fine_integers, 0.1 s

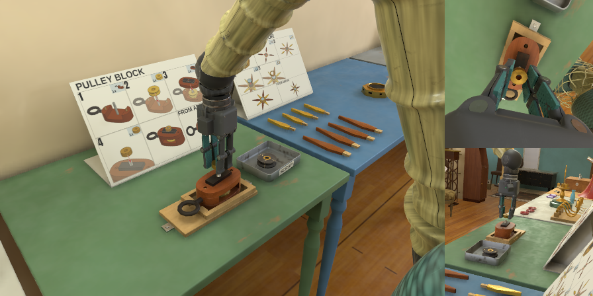R 557 -382 116, -1 0 -100, -95 30 0, 27. Camera 255 269 569, 35 -79 -50, -92 -40 -1
55724,-38155,11620,18496,-25320,-27,2746

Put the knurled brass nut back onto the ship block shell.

55725,-38189,11194,18493,-25322,-25,36
